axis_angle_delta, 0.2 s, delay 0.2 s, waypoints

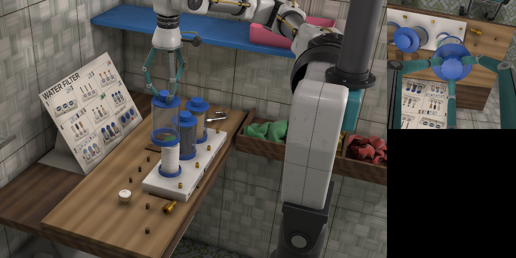R 456 -275 1113, 0 1 -100, 36 93 1, 36, tips 0 -24 198, 22 13 199, -20 12 199. Base. Camera -25 841 1702, 29 -82 -50, -93 -36 5

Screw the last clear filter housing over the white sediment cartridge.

position: -0.4 -3.3 -0.7; rotation: -0.05 0.02 1.00 12.3; gripper: 2.2; thumb: 0.0 2.7 -0.9; index: -3.3 -2.1 -1.4; middle: 3.5 -2.1 -1.5
base: 0.0 0.0 0.0
